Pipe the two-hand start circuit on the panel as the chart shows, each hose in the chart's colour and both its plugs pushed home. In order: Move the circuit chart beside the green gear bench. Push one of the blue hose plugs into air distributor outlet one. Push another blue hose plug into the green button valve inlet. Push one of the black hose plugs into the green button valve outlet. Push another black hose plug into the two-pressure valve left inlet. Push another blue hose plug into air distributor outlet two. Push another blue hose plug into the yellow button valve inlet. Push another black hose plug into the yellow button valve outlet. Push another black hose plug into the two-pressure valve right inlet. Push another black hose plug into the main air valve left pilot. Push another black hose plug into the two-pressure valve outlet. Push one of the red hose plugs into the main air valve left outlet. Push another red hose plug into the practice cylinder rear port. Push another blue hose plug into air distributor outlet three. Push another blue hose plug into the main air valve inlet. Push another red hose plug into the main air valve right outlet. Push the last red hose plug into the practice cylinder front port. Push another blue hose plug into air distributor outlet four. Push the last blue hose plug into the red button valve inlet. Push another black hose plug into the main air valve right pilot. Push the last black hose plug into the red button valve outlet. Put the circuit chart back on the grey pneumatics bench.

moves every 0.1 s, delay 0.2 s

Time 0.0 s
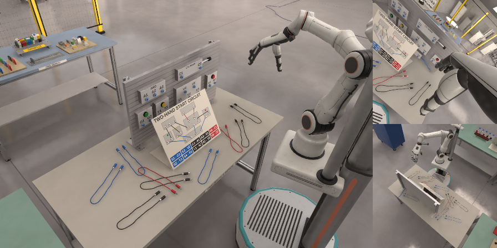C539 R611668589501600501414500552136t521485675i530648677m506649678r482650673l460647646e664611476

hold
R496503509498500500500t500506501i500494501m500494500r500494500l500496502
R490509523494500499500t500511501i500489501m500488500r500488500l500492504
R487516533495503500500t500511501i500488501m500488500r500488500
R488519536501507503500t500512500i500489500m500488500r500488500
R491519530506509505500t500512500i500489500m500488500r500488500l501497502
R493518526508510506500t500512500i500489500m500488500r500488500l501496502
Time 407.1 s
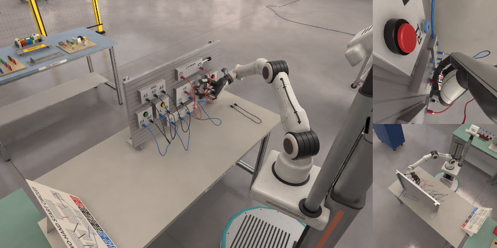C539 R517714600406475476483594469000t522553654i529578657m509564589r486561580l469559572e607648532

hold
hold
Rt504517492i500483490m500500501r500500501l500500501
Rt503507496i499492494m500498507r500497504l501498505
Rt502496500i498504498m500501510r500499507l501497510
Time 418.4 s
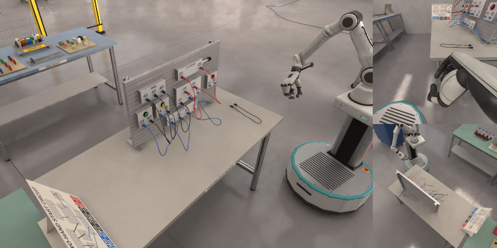C539 R697764653528584452414500450010t525544655i525590657m509562605r486557594l470555585e748629661

B495495505
hold
B499497502
B497495503
B495492506
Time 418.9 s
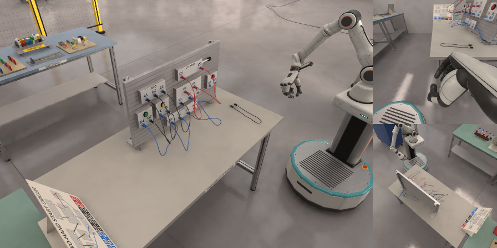C539 R697764655528584453414500448010t525544655i525590657m509562605r486557594l470555585e748629664

B494488508
B492484511
B490481513
B488478515
B487475517
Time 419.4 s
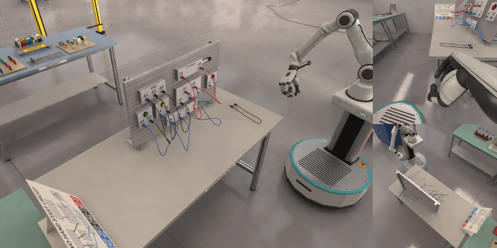C539 R695764660530584454416500445010t525544655i525590657m509562605r486557594l470555585e746629670

B485472520
B484469522
B482466524
B481462527
B479459529
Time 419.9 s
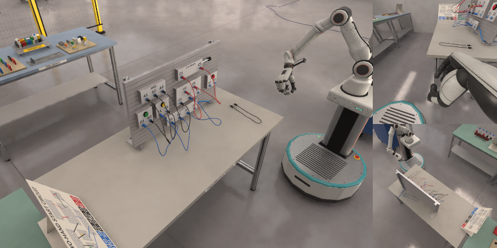C539 R692764668533584456420500440010t525544655i525590657m509562605r486557594l470555585e742629680

B477456531
B476454532
B476452533
B474449536
B473447537
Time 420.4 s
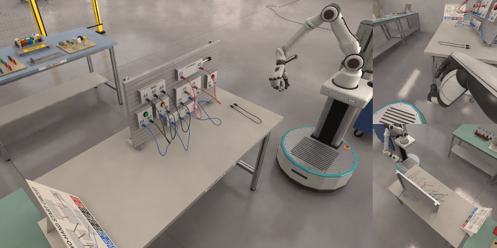C539 R683764683538584461429500430010t525544655i525590657m509562605r486557594l470555585e730629702

B472444539
B471442540
B471442540
B470439542
B469437544
